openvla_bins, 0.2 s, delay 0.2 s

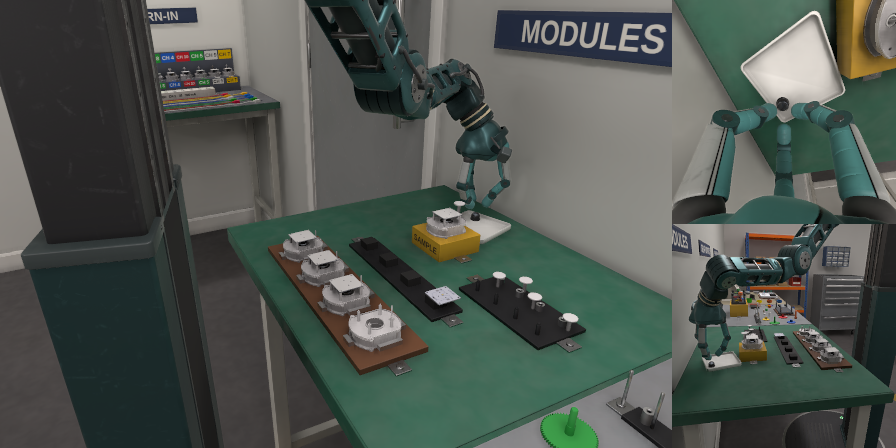R 287 -51 1006, 2 91 42, -94 -13 32, 22, tips 0 -19 152, 16 10 153, -17 10 153. Base. Camera 429, -2 -91 -42

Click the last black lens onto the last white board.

128 136 131 128 127 128 38 128 128 128 128 128 128 128 128 128 128 128 128
